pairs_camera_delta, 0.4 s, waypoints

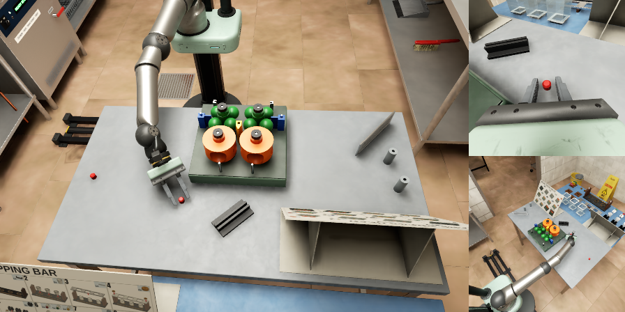R -171 134 1014, 46 89 1, -86 44 -24, 34. Base. Camera 912, -7 -57 -82

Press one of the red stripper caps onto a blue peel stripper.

position x=+0 y=-5 z=-6 rotation rx=-0.1 ry=-0.1 rz=+0.1 grip=-26 | base forward=+0 left=+0 turn_left=+0.0
